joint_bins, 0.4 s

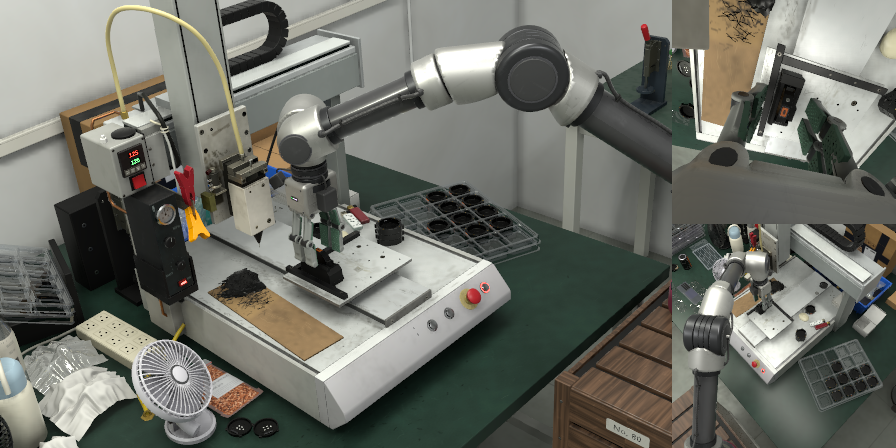R joints -40 46 65 0 69 41, 838 320 221, 0 0 -100, -1 -100 0, 52. Camera -223 1205 1043, 65 -58 -49, -70 -71 -9

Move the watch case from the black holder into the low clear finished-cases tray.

128 128 128 128 128 128 2
